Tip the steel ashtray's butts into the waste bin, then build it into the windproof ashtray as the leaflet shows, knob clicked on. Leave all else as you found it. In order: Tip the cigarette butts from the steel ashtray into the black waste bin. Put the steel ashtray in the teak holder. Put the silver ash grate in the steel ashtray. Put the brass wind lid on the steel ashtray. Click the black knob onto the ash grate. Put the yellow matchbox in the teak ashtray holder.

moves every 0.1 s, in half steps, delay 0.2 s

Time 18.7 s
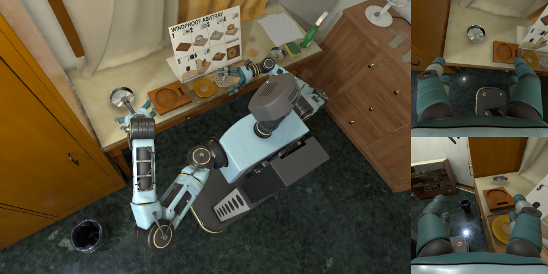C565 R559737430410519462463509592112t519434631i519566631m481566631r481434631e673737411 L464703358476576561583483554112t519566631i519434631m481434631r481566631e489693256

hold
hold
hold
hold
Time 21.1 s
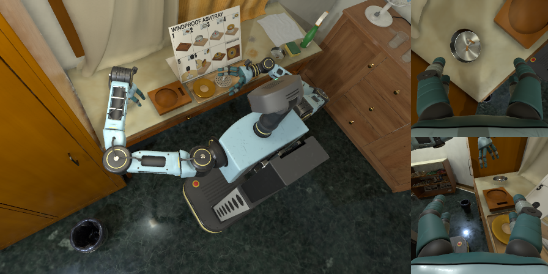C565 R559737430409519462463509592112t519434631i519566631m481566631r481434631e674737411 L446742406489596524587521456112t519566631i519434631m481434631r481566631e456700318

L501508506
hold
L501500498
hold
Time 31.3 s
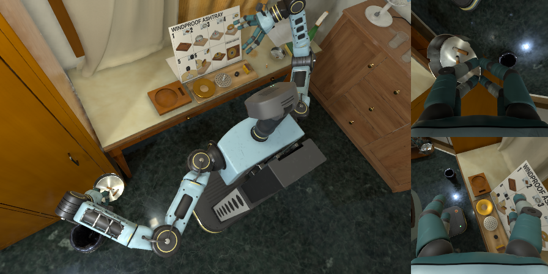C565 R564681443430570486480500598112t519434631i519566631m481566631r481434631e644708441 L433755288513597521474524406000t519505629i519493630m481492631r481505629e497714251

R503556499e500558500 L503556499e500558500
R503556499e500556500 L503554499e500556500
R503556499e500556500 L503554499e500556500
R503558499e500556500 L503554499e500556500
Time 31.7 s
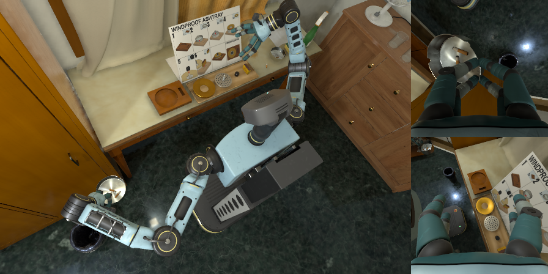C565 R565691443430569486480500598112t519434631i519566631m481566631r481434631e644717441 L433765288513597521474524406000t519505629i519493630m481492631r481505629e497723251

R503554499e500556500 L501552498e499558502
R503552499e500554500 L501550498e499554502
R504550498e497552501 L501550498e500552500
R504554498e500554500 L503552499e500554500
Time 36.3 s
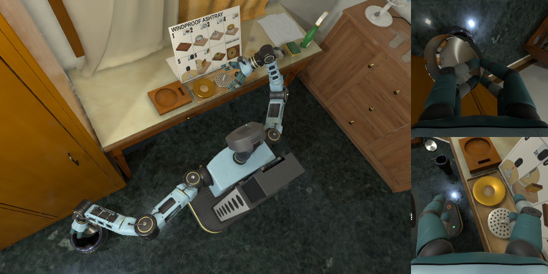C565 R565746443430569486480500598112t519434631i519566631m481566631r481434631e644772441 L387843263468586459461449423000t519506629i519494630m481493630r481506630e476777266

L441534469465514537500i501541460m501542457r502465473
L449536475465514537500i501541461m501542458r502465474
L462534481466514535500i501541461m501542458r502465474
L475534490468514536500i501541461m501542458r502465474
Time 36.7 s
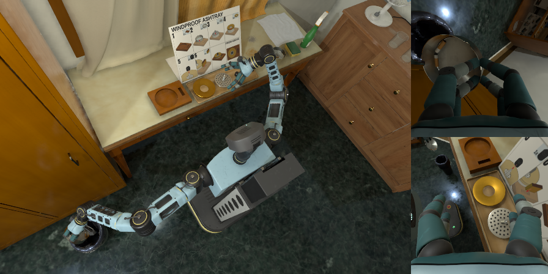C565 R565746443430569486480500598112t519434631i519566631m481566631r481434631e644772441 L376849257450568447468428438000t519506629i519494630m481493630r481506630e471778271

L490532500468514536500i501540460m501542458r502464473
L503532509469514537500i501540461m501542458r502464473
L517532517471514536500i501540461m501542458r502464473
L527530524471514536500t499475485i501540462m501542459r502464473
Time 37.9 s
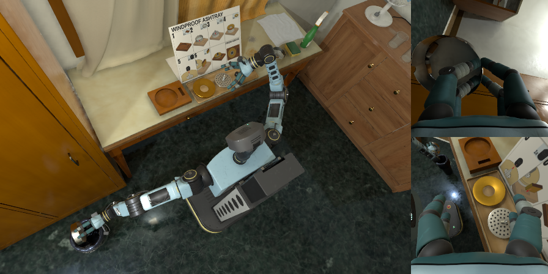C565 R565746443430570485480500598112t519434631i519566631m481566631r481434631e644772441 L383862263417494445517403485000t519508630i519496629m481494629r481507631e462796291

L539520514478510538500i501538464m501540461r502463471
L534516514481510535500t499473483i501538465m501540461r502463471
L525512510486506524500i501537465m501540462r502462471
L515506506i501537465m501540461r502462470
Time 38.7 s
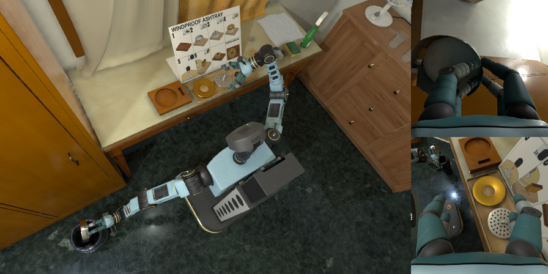C565 R565746443430570485480500598112t519434631i519566631m481566631r481434631e644772441 L390866267419464455542409498000t519508630i519496628m481495629r481507631e470818300

Li501537466m501539462r502462469
Li501537466m501539462r502462469
Li501537466m501539462r502462469
L502496501i501537467m501539463r502462469
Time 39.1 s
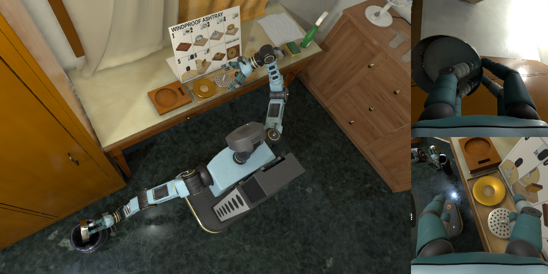C565 R565746443430570485480500598112t519434631i519566631m481566631r481434631e644772441 L390866267419464455542409498000t518508630i519496628m481495629r481507631e470818300

Li501537467m501539463r502462469
Lt499472482i501537467m501539463r502461469
Li501537467m501539463r502461469
Li501537467m501539463r502461469
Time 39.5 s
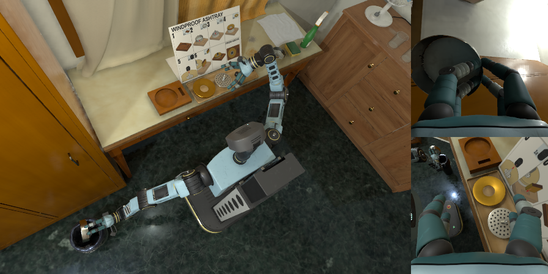C565 R565746443430570485480500598112t519434631i519566631m481566631r481434631e644772441 L390866267419464455542409498000t519508630i519496628m481495629r481507631e470818300

Li501537467m501539463r502461468
L502492497503502507500t499472481i501537467m501539463r502461468
L503480492509508516500i501536467m501539463r502461468
L506468487515514525500i501536468m501539464r502461469
L507458483519518532500i501536468m501539464r502461469
L508452481520520538500i501536468m501539464r502461468
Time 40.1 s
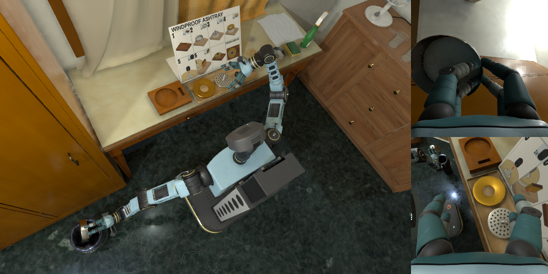C565 R565746443430570485480500598112t519434631i519566631m481566631r481434631e644772441 L391863266420460456547412493000t519508630i519496628m481495629r481507631e470818300

L508448481522520539500i501536468m501539464r502461468
L508448481523520540500i501536468m501539464r502461468
L508446481523520540500i501536469m501539464r502461468
L508448481522520539500i501536469m501539464r502461468
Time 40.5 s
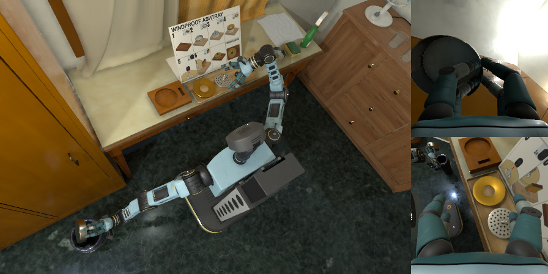C565 R565746443430570485480500598112t519434631i519566631m481566631r481434631e644772441 L392855263424449459563426477000t519508630i519496628m481495629r481507631e470818298

L508450481520520538500i501536469m501539464r502461468
L506458485517516531500i501536469m501539465r502461468
L505472489511510522500i501536469m501539465r502461468
L503484495t499472480i501536469m501539464r502461467
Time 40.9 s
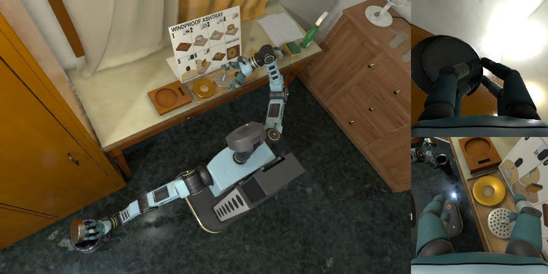C565 R565746443430570485480500598112t519434631i519566631m481566631r481434631e644772441 L393848260432439461573444461000t519508630i519496628m481495629r481507631e471818296

Li502536469m501539464r502461467
Li502536470m501539465r502461468
Li502536470m501539465r502461468
Li502536470m501539465r502461468
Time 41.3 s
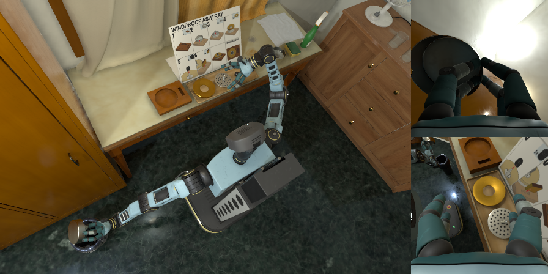C565 R565746443430570485480500598112t519434631i519566631m481566631r481434631e644772441 L393846259434436460575448458000t519508630i519496628m481495629r481507631e472819296

Li502536470m501539465r502461467
Li502536470m501539465r502461467
Lt498471480i502536470m501539465r502461467
Li502536470m501539465r502461467
R503496499 L503494499i502536470m501539465r502461467
R503490499e500490500 L503488499t499471480i502535470m501539465r502461467e496486502
R503482499e500482500 L501480498i502535471m501539466r502461467e497478501
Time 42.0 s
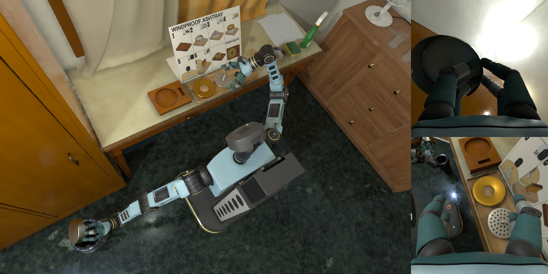C565 R565746443430570485480500598112t519434631i519566631m481566631r481434631e644772441 L393846259434436460575448458000t518508630i519496628m481495629r481507631e471819296

R503472499e500472500 L500470500i502535471m501539466r502461467e501472503
R503464499e499464502 L501460498i502535471m501539466r502461467e500462500
R503454499e497456501 L503450499i502535471m501539466r502461467e496448499
R503446499e494448501 L503442499i502535471m501539466r502461467e491436496
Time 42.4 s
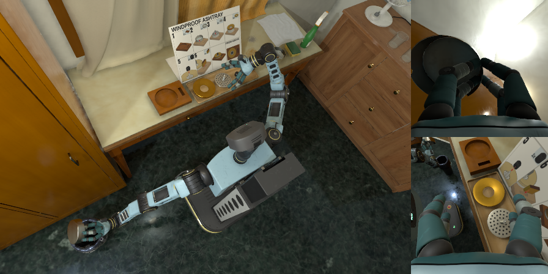C565 R565742443430570485480500598112t519434631i519566631m481566631r481434631e643768441 L393842259434436460575448458000t519508630i519496628m481495629r481507631e471815296

R503442499e494446501 L502440501i502535471m501538466r502461466e489432495
R501448498e494450501 L500446500i502535471m502538466r502460466e495444497
R501452498e497454501 L500448500i502535471m502538466r502460466e498448499
R503456499e500456500 L503452499i502535471m502538466r502461466e502456501
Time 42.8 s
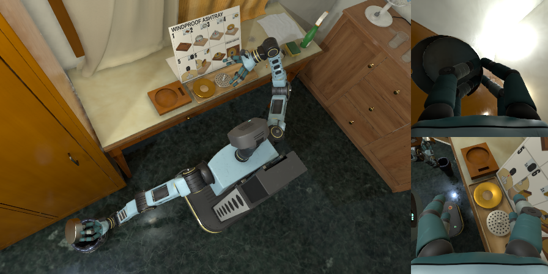C565 R565733443430570485480500598112t519434631i519566631m481566631r481434631e643760441 L393833260434436460575448458000t519508630i519496628m481495629r481507631e469804296

R503452499e500452500 L503450499t499471479i502535471m502538466r502461466e502452501
R503452499e500452500 L503452499i502535472m502538466r502460466e503454502
R503452499e500452500 L503452499i502535472m502538466r502460466e502454501
R503454499e499454502 L503452499i502535472m502538467r502460466e502454501
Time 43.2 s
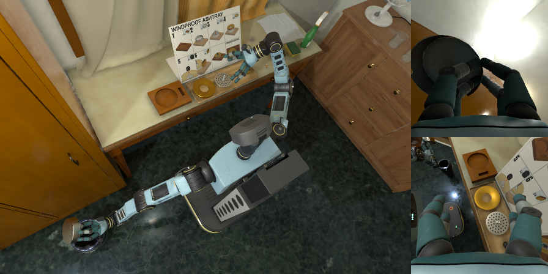C565 R565726443430570485480500598112t519434631i519566631m481566631r481434631e643752441 L393825259434436460575448458000t519508630i519496628m481495629r481507631e469797296

R503454499e500454500 L503450499i502535472m502538467r502460466e502452501
R503452499e500452500 L501448498i502535472m502538467r502460466e502452501
R503450499e500452500 L500448500i502535472m502538467r502460466e502450501
R504450498e497450501 L500448500i502535472m502538467r502460466e500450500
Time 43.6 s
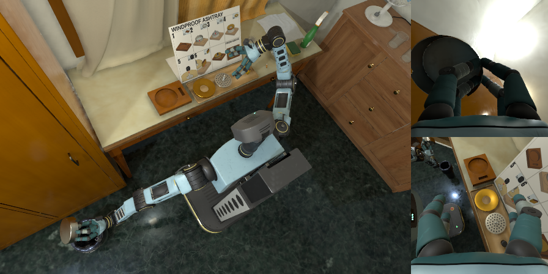C565 R564718443430570485480500598112t519434631i519566631m481566631r481434631e643744441 L393818259434436460575448458000t519508630i519496628m481495629r481507631e469789296

R504452498e499454502 L502450501i502535472m502538467r502460465e502452501
R503452499e500452500 L503450499i502535472m502538467r502460465e502452501
R503452499e500452500 L503448499i502535472m502538467r502460465e500450500
R503452499e500452500 L503450499i502535473m502538467r502460465e502452501
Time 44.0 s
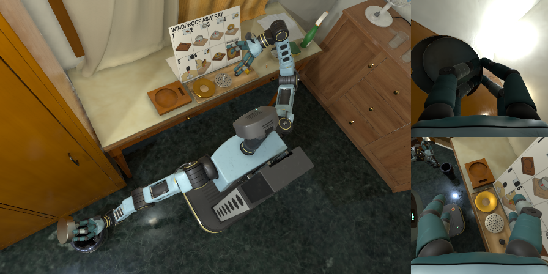C565 R565710443430570485480500598112t519434631i519566631m481566631r481434631e643737441 L393810260434436460575448458000t519508630i519496628m481495629r481507631e469781296

R503452499e500452500 L503450499i502535473m502538467r502460465e500452500
R503454499e500454500 L503452499i502535473m502538468r502460465e502454501
R504452501e499454502 L501450498t499471479i502535473m502538468r502460465e500452500
R506454499e499454502 L501452498i502535473m502538468r502460465e502454501
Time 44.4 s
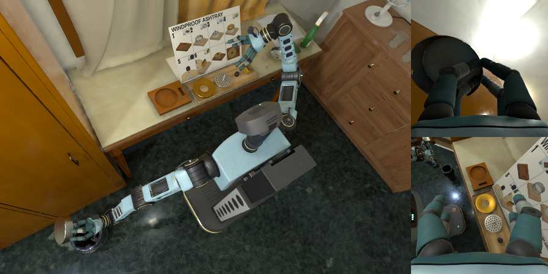C565 R564702443430570485480500598112t519434631i519566631m481566631r481434631e643729441 L393802260434436460575448458000t519508630i519496629m481495629r481507631e469773296

R504456498e500456500 L501454498i502535473m502538468r502460465e502456501
R503458499e500458500 L503456499i502535473m502538468r502460465e502458501
R503458499e500458500 L503456499i502535473m502538468r502460465e503460502
R503456499e499456502 L502452501i502535473m502538468r502460465e502456501
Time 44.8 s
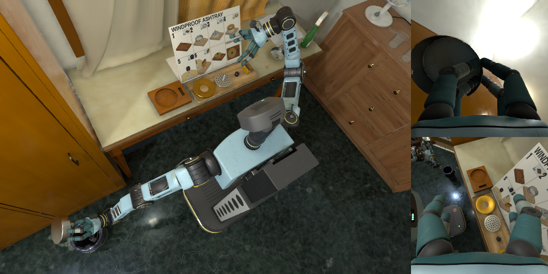C565 R565695443430570485480500598112t519434631i519566631m481566631r481434631e643722441 L393795259434436460575448458000t519508630i519496629m481495629r481507631e469766296

R503454499e499454502 L502450501i502535473m502538468r502460465e502452501
R503452499e499452502 L503450499i502535473m502538468r502460465e502452501
R503452499e500452500 L503450499t499470478i502535473m502538468r502460464e502452501
R504452498e500452500 L503450499i502535473m502538468r502460464e502454501
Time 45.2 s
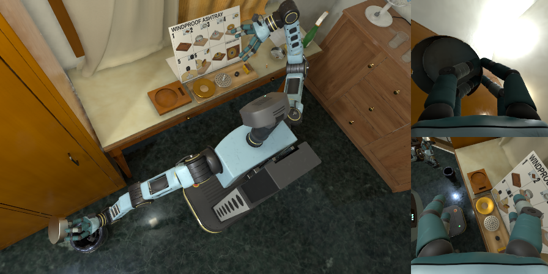C565 R564688443430570486480500598112t519434631i519566631m481566631r481434631e643714441 L393787260434436460575448458000t519508630i519496629m481495629r481507631e469759296

R506450499e500452500 L503448499i502535473m502538468r502460464e500450500
R506450499e497450501 L503448499i502535473m502538468r502460464e500448500
R503452499e499452502 L501450498i502535473m502538468r502460464e502452501
R503454499e499452502 L501450498i502535473m502538468r502460464e502454501
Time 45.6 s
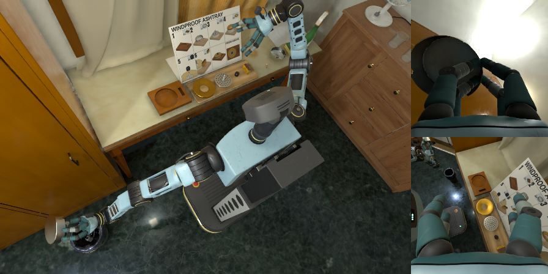C565 R565680443430570485480500598112t519434631i519566631m481566631r481434631e643706441 L393779259434436460575448458000t519508630i519496629m481494629r481507631e469751296

R503452499e499452502 L503450499i502535473m502538468r502460464e502452501
R503450499e500452500 L503448499i502535473m502538468r502460464e502450501
R504450498e500450500 L503448499i502535474m502538469r502460464e501450503
R504452498e500452500 L503450499i502534474m502538469r502460464e502452501
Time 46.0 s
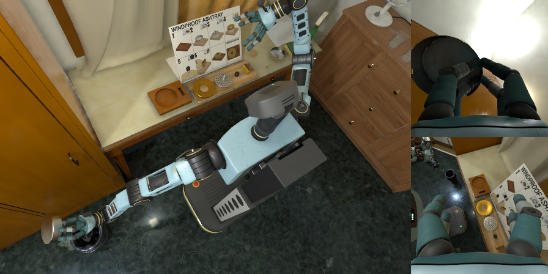C565 R564672443430570485480500598112t519434631i519566631m481566631r481434631e643698441 L393772259434436460575448458000t519508630i519496629m481494629r481507631e469743296

R504452501e500452500 L502450501i502535474m502538469r502460464e502452501
R504456501e500454500 L503454499i502535473m502538468r502460464e505458503
R504462501e503458499 L503458499i502535474m502538469r502460464e511468505
R504470498e506466499 L503468499i502535474m502538469r502460464e514480507
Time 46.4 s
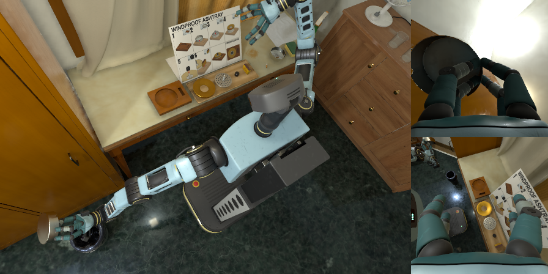C565 R565664443430570485480500598112t519434631i519566631m481566631r481434631e643691441 L393764259434436460575448458000t519507630i519496629m481494629r481507631e469735296

R504480498 L503478499i502535474m502538469r502460464e514488505
Li502535474m502538469r502460464e508496506
Li502535474m502538469r502460464
Li502535474m502538469r502460464
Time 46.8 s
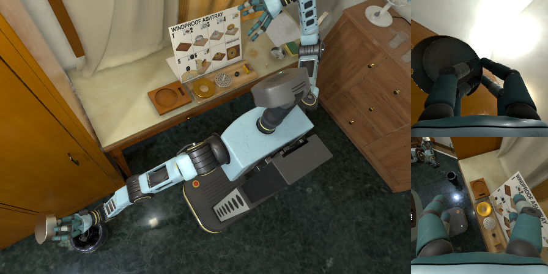C565 R565660443430570485480500598112t519434631i519566631m481566631r481434631e644686441 L393760259434436460575448459000t519507630i519496629m481494629r481507631e471733297

Li502535474m502538469r502460464
Li502535473m502538469r502460463
Li502535473m502538469r502460463
Rt500502500i500498500m500498500r500502500 Li502535473m502538469r502460463
R505520503499504497500t500512500i500488500m500488500r500512500 L505500496503496495500t498470477i502534473m502538469r502460463
R506550509500512493500 L511508491511490488500i502534473m502538469r502460463
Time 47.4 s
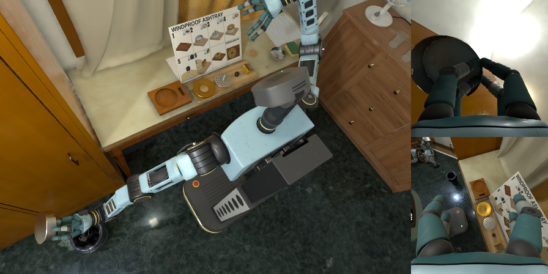C565 R565660443430570485480500598112t519435631i519565631m481565631r481435631e644686441 L393760259434436460575448458000t519507630i519496629m481494629r481507631e471733297

R509586516498522489500t500511500i500489500m500489500r500511500 L517514485518482478500i502535473m502538469r502460463
R511610520497528486500t500511499i500490499m500490499r500510499 L521520483521478473500i502535473m502538469r502460463
R511624522499530484500t500511500i500489500m500489500r500511500 L525522481523476470500i502535473m502538469r502460463
R511630522497532483500t500511500i500489500m500489500r500511500 L526524479524474468500i502535473m502538469r502460463
